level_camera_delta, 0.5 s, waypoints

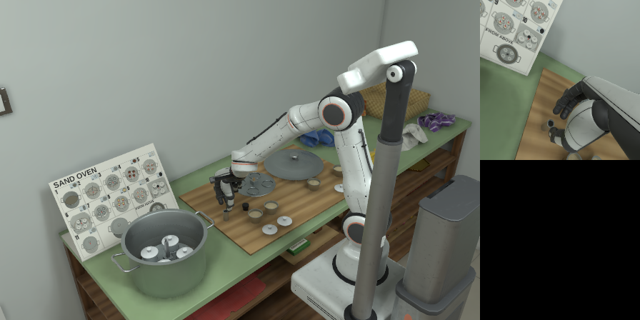R -76 1019 1381, 0 100 0, -40 0 92, 30, tips 22 41 176, 34 93 178, 9 92 177, -14 57 92, -30 56 83. Base. Camera 1110, -1 51 86, 100 2 0

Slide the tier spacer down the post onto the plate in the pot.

R498526500502500499505t500497501i500501500m500502501r500500502l500499503 B500500500
